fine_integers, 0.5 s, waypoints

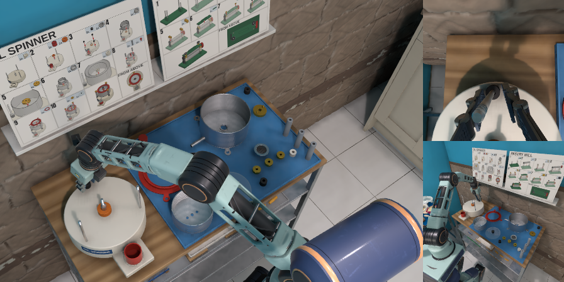R 709 123 115, 27 0 -96, 1 -100 0, 34. Base. Camera -3 525 1445, 32 -48 -82, -78 -62 6
70862,12294,11499,-31096,-92,-4279,3357,0,0,0

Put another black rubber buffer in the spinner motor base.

68130,11134,14937,-31275,1476,-3789,3358,-7,-1,0
